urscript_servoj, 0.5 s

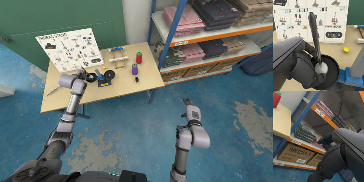R joints -22 1 137 -5 -53 5, 407 -290 118, 42 -6 -90, 90 -4 42, 96, tips 15 -12 123, 26 105 124, 5 106 125, -11 40 66, -27 38 59. L joints 7 31 105 17 -73 69, 545 440 109, 31 -35 -88, -63 -77 8, 13, tips 14 -28 124, 22 -67 125, 5 -43 66, -12 -41 58, -27 -39 53. Torso joints 369. Base. Head 9 67. Camera 218 10 738, 39 6 -92, 16 -99 0
servoj([-0.3843, 0.0252, 2.3922, -0.0891, -0.9276, 0.0789]) # right
rq_move(0) # right
set_thumb([0.015, -0.012, 0.123]) # right
set_index([0.026, 0.105, 0.124]) # right
set_middle([0.005, 0.106, 0.125]) # right
set_ring([-0.011, 0.040, 0.066]) # right
set_little([-0.027, 0.038, 0.059]) # right
servoj([0.1308, 0.5456, 1.8315, 0.2903, -1.2656, 1.1985]) # left
rq_move(221) # left
set_thumb([0.014, -0.028, 0.124]) # left
set_index([0.022, -0.067, 0.125]) # left
set_middle([0.005, -0.043, 0.066]) # left
set_ring([-0.012, -0.041, 0.058]) # left
set_little([-0.027, -0.039, 0.053]) # left
set_torso([0.369])
set_base([0.000, 0.000, 0.0000])
set_head([0.1603, 1.1629])

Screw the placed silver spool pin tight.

servoj([-0.3828, 0.0220, 2.3917, -0.0926, -0.9281, 0.0764]) # right
set_thumb([0.015, -0.012, 0.124]) # right
set_index([0.026, 0.106, 0.125]) # right
set_ring([-0.012, 0.040, 0.065]) # right
servoj([0.3724, 0.7357, 1.4548, 1.1931, -1.3070, 0.0397]) # left
rq_move(255) # left
set_thumb([0.018, -0.040, 0.121]) # left
set_index([0.021, -0.053, 0.121]) # left
set_middle([0.005, -0.044, 0.063]) # left
set_ring([-0.012, -0.042, 0.056]) # left
set_little([-0.028, -0.040, 0.051]) # left
